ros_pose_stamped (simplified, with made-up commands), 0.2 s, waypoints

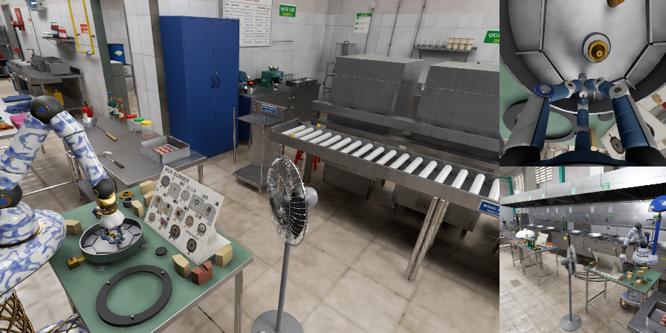R 265 -260 70, 2 -3 -100, 86 -51 4, 6, tips 0 -10 144, 9 6 145, -10 6 145. Base. Camera -374 -1114 880, 83 35 -44, 40 -92 3
pose: {position: {x: 0.2654, y: -0.2598, z: 0.0695}, orientation: {x: 0.868, y: 0.496, z: 0.004, w: 0.019}}
gripper: {position: 0.0055}
thumb: {thumb_x: 0.0000, thumb_y: -0.0102, thumb_z: 0.1442}
index: {index_x: 0.0092, index_y: 0.0057, index_z: 0.1451}
middle: {middle_x: -0.0096, middle_y: 0.0059, middle_z: 0.1450}
base: {forward: 0.0000, left: 0.0000, turn_left: 0.000}

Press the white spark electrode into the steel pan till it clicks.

pose: {position: {x: 0.2654, y: -0.2598, z: 0.0703}, orientation: {x: 0.868, y: 0.496, z: 0.003, w: 0.017}}
gripper: {position: 0.0298}
thumb: {thumb_x: 0.0000, thumb_y: 0.0152, thumb_z: 0.1268}
index: {index_x: -0.0238, index_y: -0.0136, index_z: 0.1142}
middle: {middle_x: 0.0240, middle_y: -0.0137, middle_z: 0.1142}
